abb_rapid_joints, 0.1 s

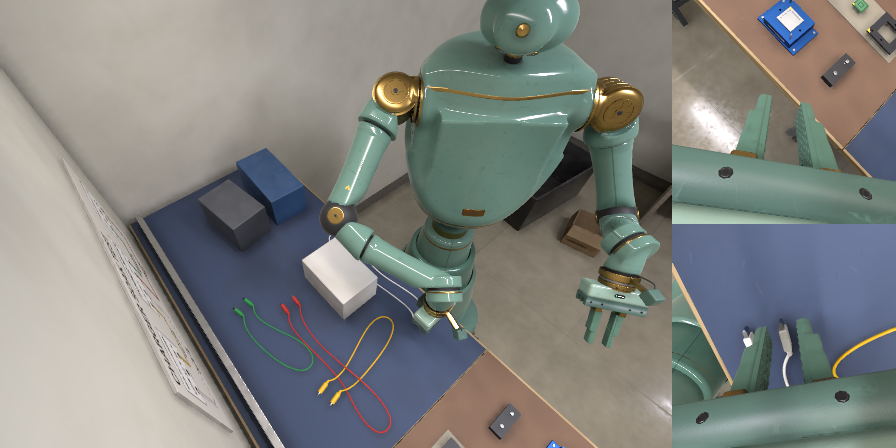R joints 57 27 -84 92 86 -96 49, 411 -111 852, -1 0 -100, 72 -69 -1, 24. L joints 18 26 -18 125 53 -107 55, 482 215 1015, 63 -11 -77, -17 -99 0, 24. Torso joints 418. Base. Camera 827 -287 1778, -63 -9 -77, -10 99 -3
T_ROB_R: MoveAbsJ [56.7,27.2,-84.3,92.2,86.2,-95.9,49.2], vmax, fine, tool0;
T_ROB_R: g_MoveTo 24.3;
T_ROB_L: MoveAbsJ [17.7,26.0,-18.3,124.6,53.5,-107.2,55.5], vmax, fine, tool0;
T_ROB_L: g_MoveTo 24.0;
Set_torso [418.4];
Set_base [0.0,0.0,0.0];

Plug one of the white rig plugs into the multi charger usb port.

T_ROB_R: MoveAbsJ [56.4,27.1,-84.3,92.0,85.7,-95.5,49.0], vmax, fine, tool0;
T_ROB_L: MoveAbsJ [17.7,26.0,-18.3,124.6,53.4,-107.1,55.4], vmax, fine, tool0;
